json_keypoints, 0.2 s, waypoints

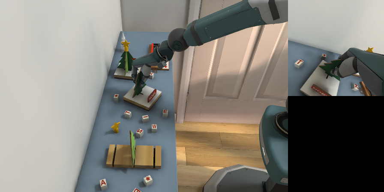R 628 -12 71, 10 18 -98, 95 -30 4, 0, tips 14 41 125, 21 53 125, 3 53 126. Base. Camera 428 679 660, 19 -71 -67, -97 -25 -1
{"arm": {"points": [615.8, -33.1, 188.3, 618.6, -8.9, 70.4, 637.6, -15.0, 71.2], "thumb": [14.4, 40.6, 124.5], "index": [20.8, 53.0, 124.6], "middle": [3.3, 53.4, 125.8]}, "base": [0.0, 0.0, 0.000]}

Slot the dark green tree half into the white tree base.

{"arm": {"points": [614.9, -33.1, 184.2, 617.5, -8.7, 66.3, 636.7, -14.9, 67.2], "thumb": [19.3, 76.9, 104.4], "index": [19.1, 29.6, 111.1], "middle": [5.4, 39.3, 117.7]}, "base": [-0.1, 0.0, 0.000]}
